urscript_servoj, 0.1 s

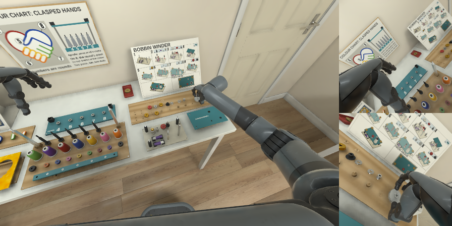R joints 36 36 -40 72 38 -48 20, 701 -232 25, 0 0 -100, 97 23 0, 18, tips 17 22 108, 26 69 108, 6 45 64, -13 42 57. L joints 3 58 22 130 59 -96 24, 480 400 324, 0 1 -100, -100 -1 0, 96, tips 17 13 122, 29 -106 123, 6 -107 125, -18 -107 121. Torso joints 703. Base. Head -5 52. Camera 125 -7 645, 61 -5 -79, -9 -100 0
servoj([0.6274, 0.6266, -0.6905, 1.2554, 0.6715, -0.8455, 0.3449]) # right
rq_move(208) # right
set_thumb([0.017, 0.022, 0.108]) # right
set_index([0.026, 0.069, 0.108]) # right
set_middle([0.006, 0.045, 0.064]) # right
set_ring([-0.013, 0.042, 0.057]) # right
servoj([0.0462, 1.0048, 0.3899, 2.2776, 1.0242, -1.6687, 0.4157]) # left
rq_move(0) # left
set_thumb([0.017, 0.013, 0.122]) # left
set_index([0.029, -0.106, 0.123]) # left
set_middle([0.006, -0.107, 0.125]) # left
set_ring([-0.018, -0.107, 0.121]) # left
set_torso([0.703])
set_base([0.000, 0.000, 0.0000])
set_head([-0.0862, 0.9063])

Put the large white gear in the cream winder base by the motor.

servoj([0.6258, 0.6487, -0.6751, 1.3138, 0.6738, -0.8921, 0.3604]) # right
rq_move(248) # right
set_thumb([0.018, 0.028, 0.106]) # right
set_index([0.026, 0.062, 0.106]) # right
set_middle([0.006, 0.045, 0.063]) # right
set_ring([-0.013, 0.043, 0.056]) # right
servoj([0.0453, 1.0044, 0.3912, 2.2787, 1.0243, -1.6689, 0.4156]) # left
set_base([0.000, 0.000, -0.0001])
set_head([-0.0883, 0.9053])
